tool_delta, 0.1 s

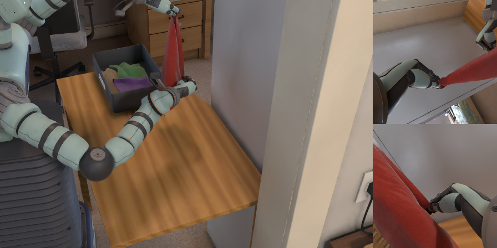R 0 877 1323, -2 24 97, 100 -5 3, 0, tips 13 37 105, 19 41 105, 2 39 105. L -36 636 1331, 50 58 64, -79 -1 62, 0, tips 10 -37 105, 18 -38 104, 6 -42 107. Base. Camera 1877, 0 63 78, 100 0 0

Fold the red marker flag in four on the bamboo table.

R500501498501498500500t503524490i496484493m502494496 L501501500501500500500t505476489i497514493m498511494 B500500500
